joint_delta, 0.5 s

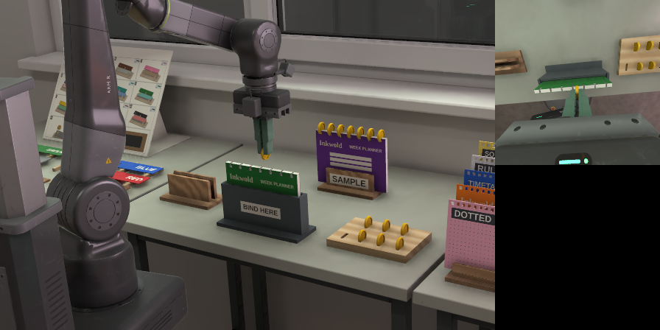R joints 25 15 98 0 67 -14, 375 -219 180, 0 -1 -100, -19 -98 1, 4. Torso joints 340. Camera -1072 -891 704, 85 42 -33, 42 -91 -7

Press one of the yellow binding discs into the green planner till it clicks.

R369470547504483630496
